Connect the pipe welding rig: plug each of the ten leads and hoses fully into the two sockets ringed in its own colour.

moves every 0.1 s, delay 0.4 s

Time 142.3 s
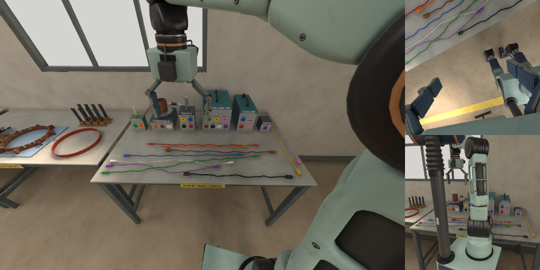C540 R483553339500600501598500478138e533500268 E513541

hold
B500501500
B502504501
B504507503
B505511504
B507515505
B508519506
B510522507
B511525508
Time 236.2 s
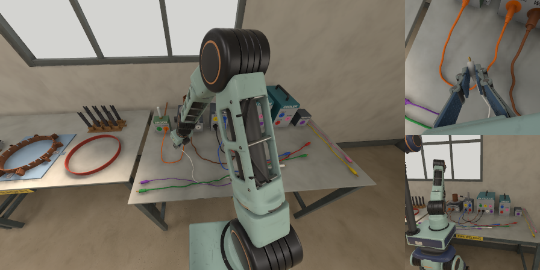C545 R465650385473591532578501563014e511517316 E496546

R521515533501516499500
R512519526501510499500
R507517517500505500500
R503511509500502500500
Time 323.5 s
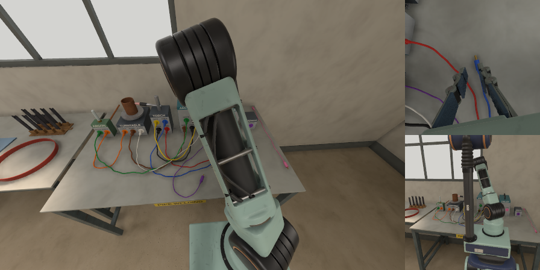C545 R528649373538591518543500410027e497515307 E496546

hold
R500505501500499499500
R500512501
R500521501500498500500
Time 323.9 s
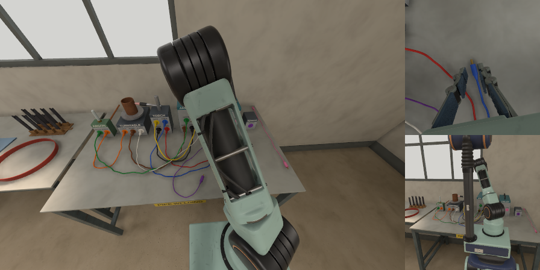C545 R531652371538591517540500409027e497517309 E496546

R500526500500497500500
R500524499
R499518500
R500511500
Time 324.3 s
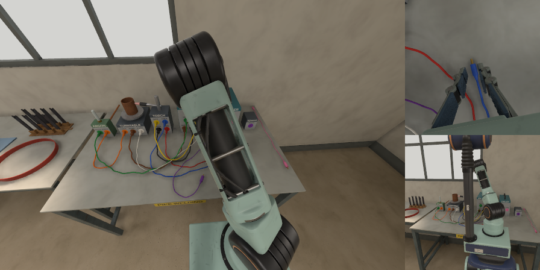C545 R531656372539590518542500409027e495519310 E496546

R500506500
R500502500
hold
R500500500500500501474
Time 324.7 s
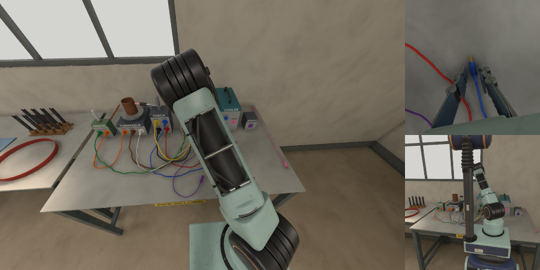C545 R531665372539590518544500410027e490527316 E496546

hold
R500500500500500500500
hold
hold
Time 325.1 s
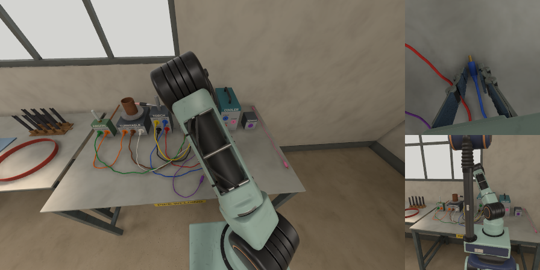C545 R531666372538590518544500410026e490527317 E496546

hold
hold
hold
R501495500
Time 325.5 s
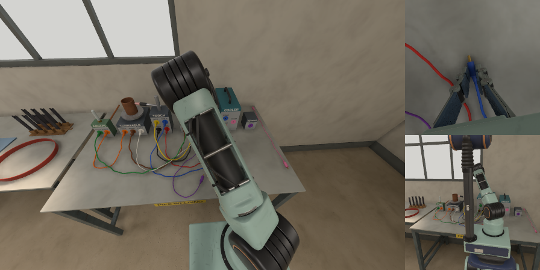C545 R531666372538591518544500410015e490527317 E496546

R501488501500499500500
R501474504500495500500e517480487
R501463509500492500500
R503457515500487500500
